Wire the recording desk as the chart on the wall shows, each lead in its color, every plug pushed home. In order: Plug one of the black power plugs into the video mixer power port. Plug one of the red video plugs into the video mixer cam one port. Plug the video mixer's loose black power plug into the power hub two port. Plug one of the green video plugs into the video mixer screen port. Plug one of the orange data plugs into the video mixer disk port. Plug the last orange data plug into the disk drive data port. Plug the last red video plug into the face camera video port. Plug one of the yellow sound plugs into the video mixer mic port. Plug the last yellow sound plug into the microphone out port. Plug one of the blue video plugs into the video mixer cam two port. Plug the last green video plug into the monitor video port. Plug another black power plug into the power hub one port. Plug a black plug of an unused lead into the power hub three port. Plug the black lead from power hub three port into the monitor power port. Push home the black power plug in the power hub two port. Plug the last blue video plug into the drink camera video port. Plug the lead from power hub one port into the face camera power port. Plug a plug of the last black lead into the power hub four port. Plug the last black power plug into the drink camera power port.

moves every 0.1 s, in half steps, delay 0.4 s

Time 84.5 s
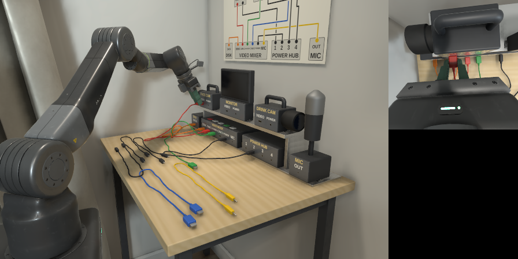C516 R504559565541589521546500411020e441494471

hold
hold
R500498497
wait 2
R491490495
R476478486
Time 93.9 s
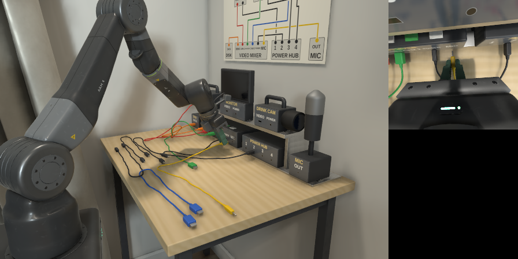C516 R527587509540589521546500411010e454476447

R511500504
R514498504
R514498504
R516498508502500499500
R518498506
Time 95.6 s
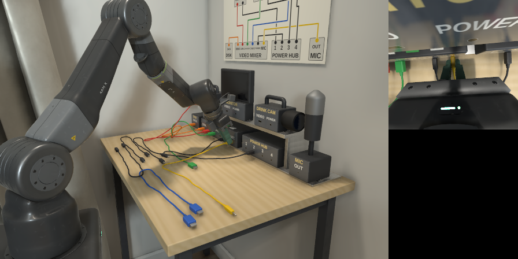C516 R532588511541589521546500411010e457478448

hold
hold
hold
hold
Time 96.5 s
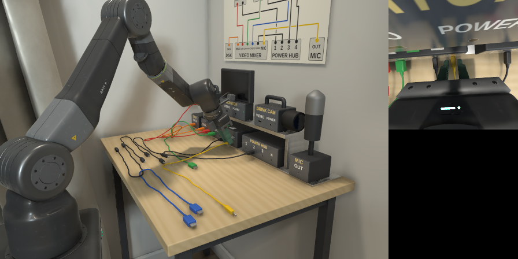C516 R532587511541589521546500411021e457478448

R484484408500538500500
R486492386500550500500
R485494372500556500500
R484494364500558500500
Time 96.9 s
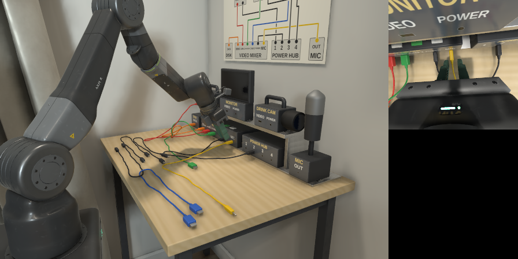C516 R527580507542589520543500410021e452472443

R485494362500558500500
R485494362498560501500
R485496362498560501500
R483496363500560500500
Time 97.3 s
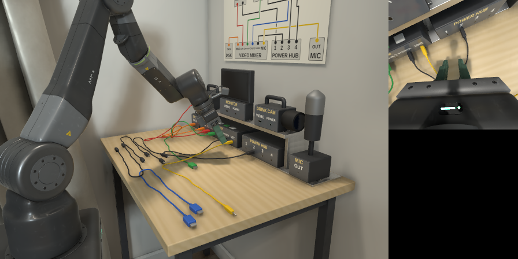C516 R524578484546589505509500400025e448465433

R483494363500560500500
R484494364498560501500
R487496367498558501500
R487496380498552501500
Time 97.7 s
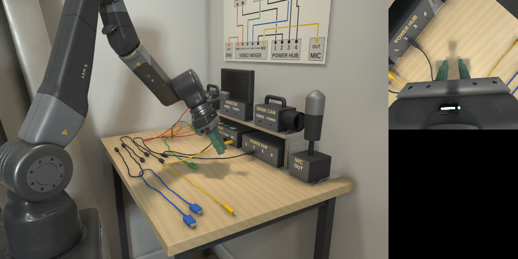C516 R521577454543589485466500406025e446460423

R488496397500544500500
R490500423500534500500
R493508449498522501500
R496512472498512501500
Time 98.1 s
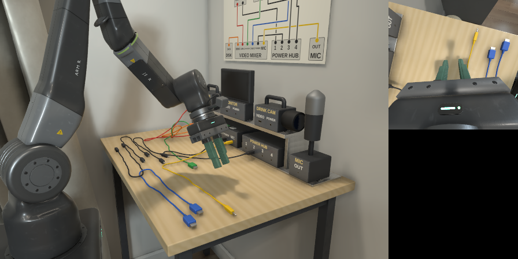C516 R518576425532589468429500430025e446456413

R500512490
R500508497
hold
hold
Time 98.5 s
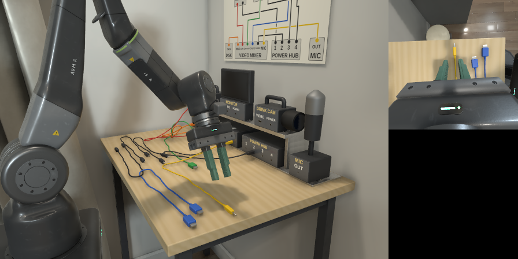C516 R516577407522589461413500451025e447455408

hold
hold
hold
hold
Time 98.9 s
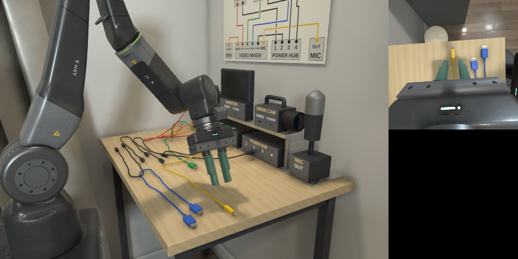C516 R516579406521589460412500452025e449456408

hold
R498500501
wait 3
R504518492
R508536484
R511546479
R510548477
R509544480
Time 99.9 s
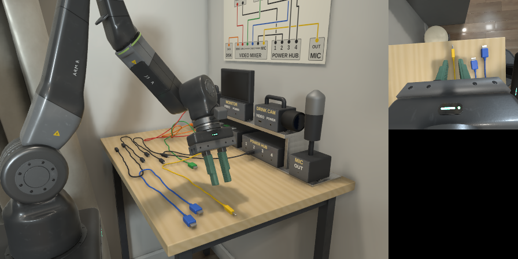C516 R516579406521589460412500452025e449456409

R506532485500500500475
R503516490
hold
hold
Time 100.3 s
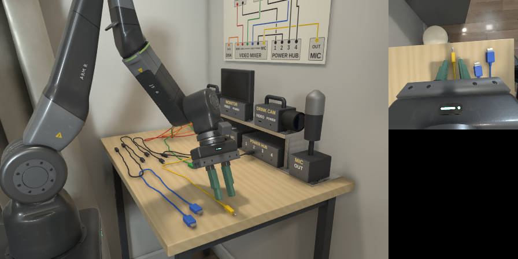C516 R518588402521589460412500453025e457460411

R500496500
R500480500
R500462500
R504450505502494499500
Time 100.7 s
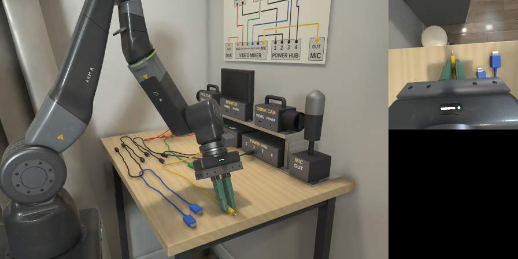C516 R519593400521589460412499453010e462462412

R514450512500484500500
R526468520500470500500
R538490529500458500500
R550498537499446498500
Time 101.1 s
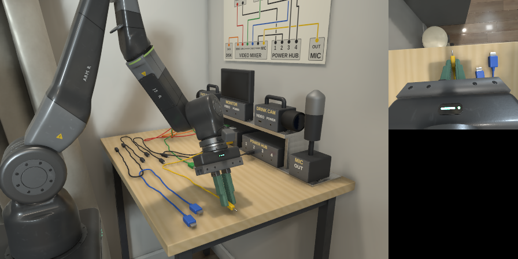C516 R519589400521589460412500452010e459460410

R556500542502438499500
R558502544502436499500
R559502545502436499500
R559500545500436500500
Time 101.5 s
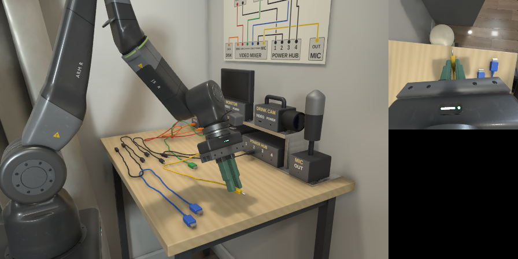C516 R525582405529589466424500435010e454458408

R558500544500436500500
R555500541502438499500
R552500540502442499500
R550500537500444500500
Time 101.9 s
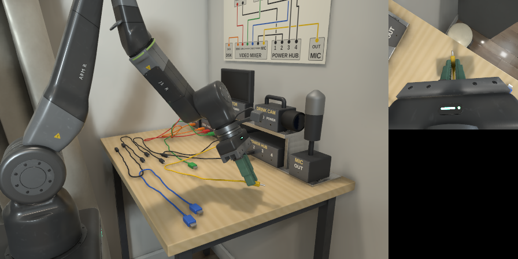C516 R538582414542589483462500407010e458460408

R550500537499444498500
R546504535499452498500
R543512532500464500500
R535516525500478500500
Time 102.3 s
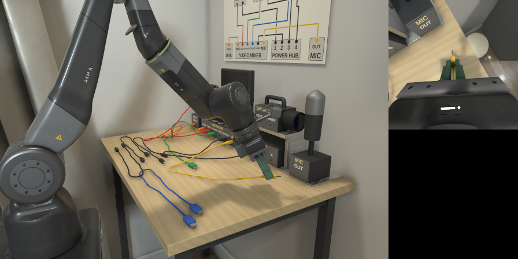C516 R550583424545589504507501400010e464462409

R526516517500490500500
R515512509500496500500
R508508504
R503502500
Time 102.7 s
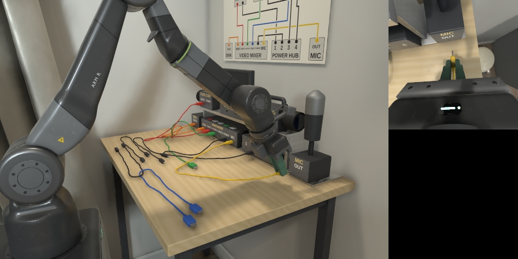C516 R561584432541589519541500409010e471467410

hold
hold
hold
hold
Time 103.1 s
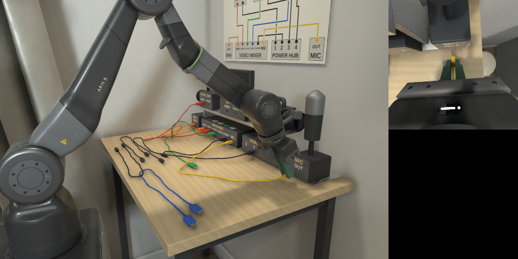C516 R565587435540589521545500411010e476470412

R501498502
R504500502500500497500
R508500504
R512498506
R516498508
R517500509
R517500509502500499500
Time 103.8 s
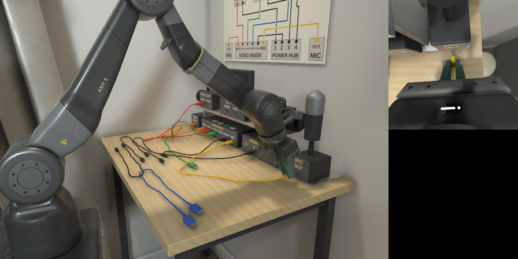C516 R566588435541589521545500411010e476471412

R516502508502500496500
R520504509503500495500
R520504509503500495500
R520504509
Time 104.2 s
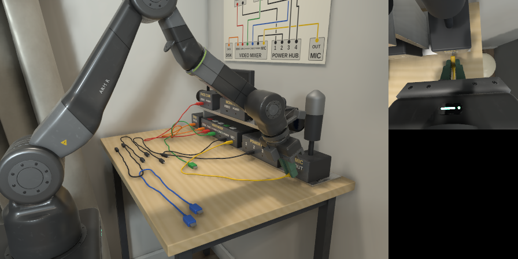C516 R568588436541589521546500411010e478472413

hold
R511502504500500497500
R500500500499500498500
R499498498
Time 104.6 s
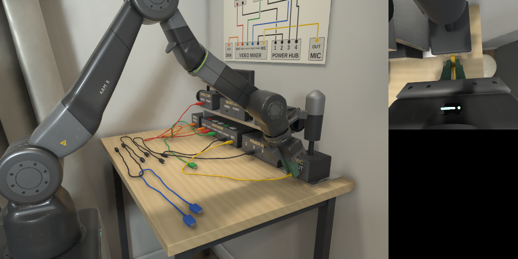C516 R570588437541589522546501411010e479473413

R499498498500500500500
hold
hold
R500500500500500500511
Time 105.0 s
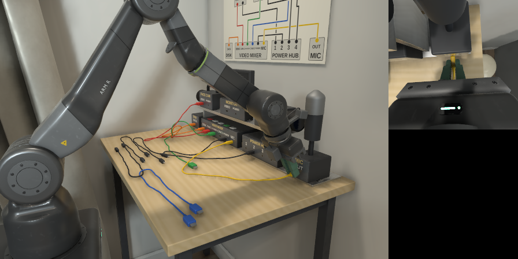C516 R570588437541589521546500411010e478473413

hold
hold
hold
hold
hold
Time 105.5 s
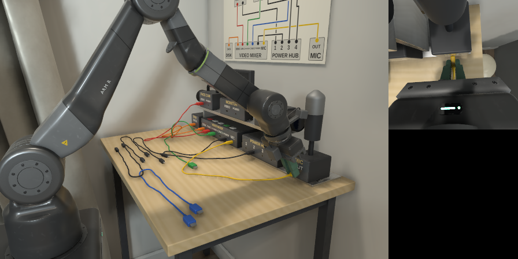C516 R570588437541589521546500411010e478473413

R496494498
R488482494
R476466489502502499514
R459458481502508499500
R446460477500518500500
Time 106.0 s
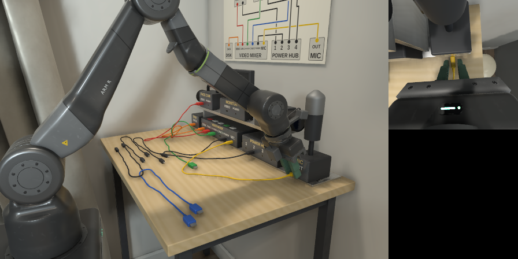C516 R570588437541589521546500411021e479473413

R430474473498532501500
R420488469498546501500
R414494469500552500500
R411496468500554500500
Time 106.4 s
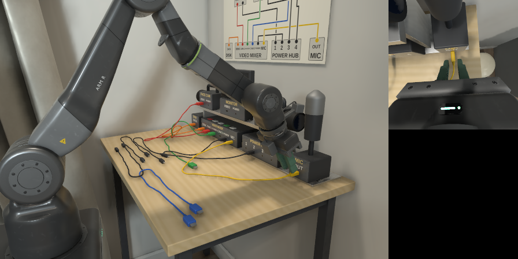C516 R565582434542589521543501410029e472468410

R407496466500556500500
R399494463500562500500
R392494460500566500500
R390494457500568500500
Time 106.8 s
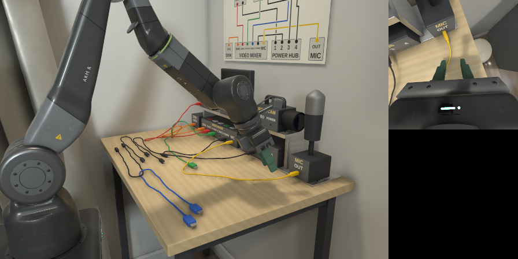C516 R548578428545589506514500401035e460460409

R392494458501566502500
R395494461501564502500
R406496465501560502500
R421498471501550502500
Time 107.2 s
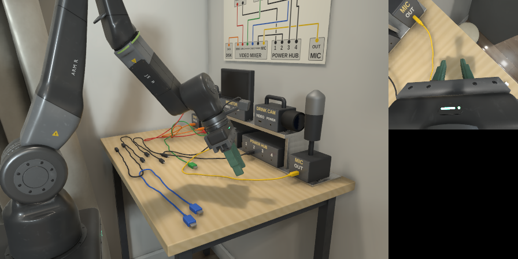C516 R527577420544589486469500405035e447455406

R441502478501536502500
R462510487500524503500
R479514493498514501500
R492512496
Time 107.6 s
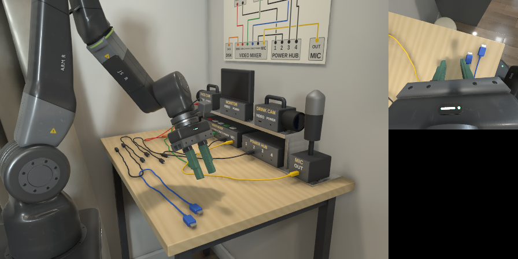C516 R504576411533589468429501429035e436452404

R499508498
R500504500501500502500
hold
hold
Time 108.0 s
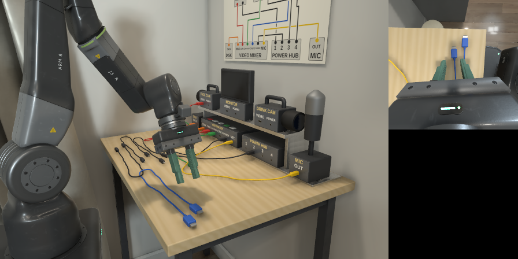C516 R495578408526589462417500445035e434452404

hold
hold
R507516492
R513534484500502500500
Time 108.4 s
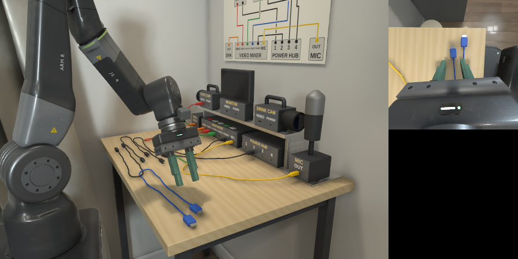C516 R495579408525589462417500445035e435452404

R517548479
R517550479500502500500
R514544482
R509532485
R504516492
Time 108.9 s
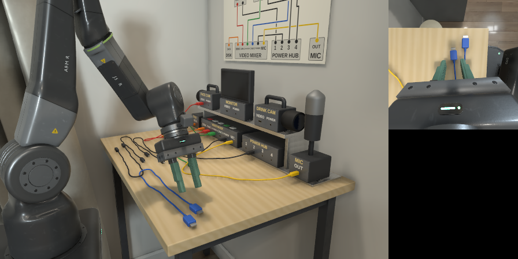C516 R497584406524589462416500446035e439453407

hold
R500500500
R500500500502500499465
hold
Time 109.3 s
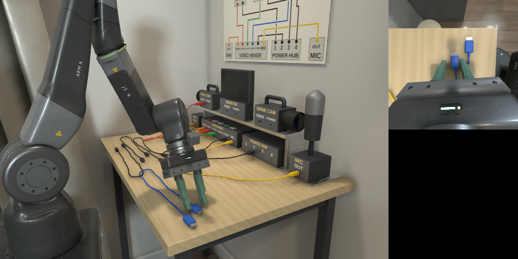C516 R500592402524589462416499446035e450457412

R499498498
hold
hold
hold
R500496500
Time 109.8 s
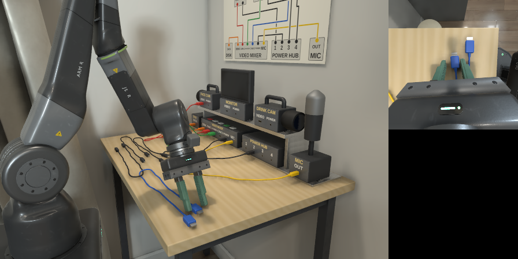C516 R500593402524589462416500446035e451458412

R500478500
R500458503
R500450513500496500500
R502454532498488501500
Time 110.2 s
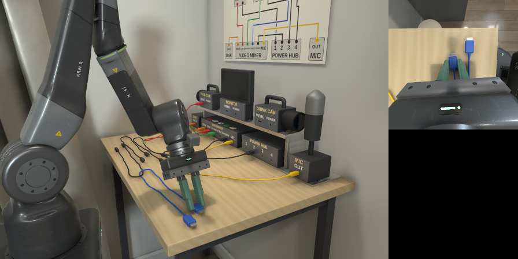C516 R500592402524589462416500446020e450457411

R507472561498480501500
R510490587500472500500
R511500601500466500500
R510502607500462500500
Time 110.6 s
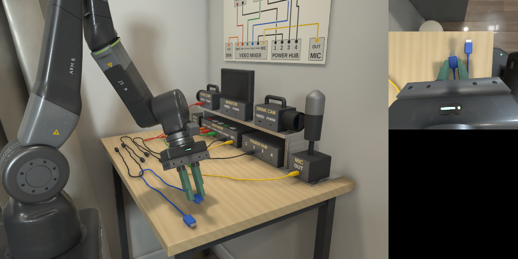C516 R500585404525589463416501445020e443454407

R510502609502462499500
R512502608503462500500
R512500608503462500500
R512500608500462500500
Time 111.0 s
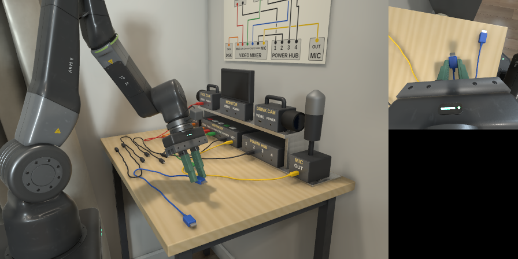C516 R502582421532589467429500430020e440454412

R512500608500464500500
R512500608503464500500
R512500608503462500500
R512502608500462500500
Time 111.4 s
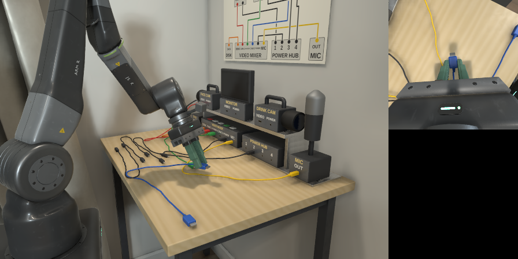C516 R504582445540589478452500412020e440457421

R510500607500462500500
R510500607502462499500
R512500605503464500500
R513500607503464500500
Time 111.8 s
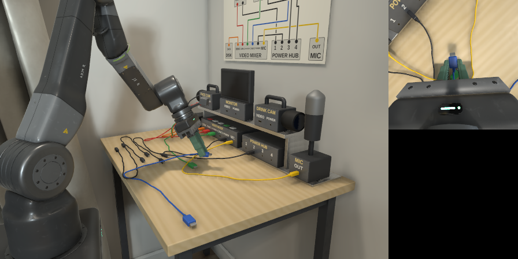C516 R507582469544589490478500402020e441461430

R512498608502462499500
R510498607500462500500
R511498601500464500500
R513500594503468500500
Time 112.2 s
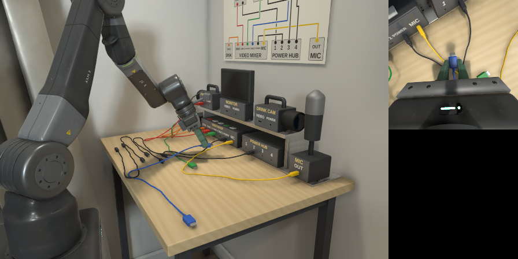C516 R509583493545589502506500400020e443467440

R518510575503476500500
R524518553502484499500
R522518528
R517512512
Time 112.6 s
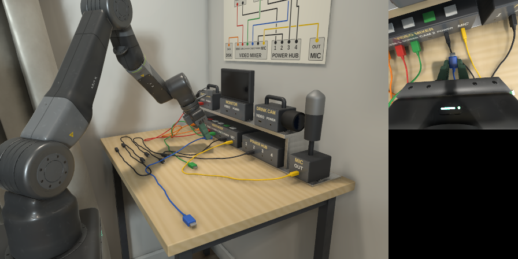C516 R512583517543589514533499406020e445474449

R510504503
R503502500
hold
hold
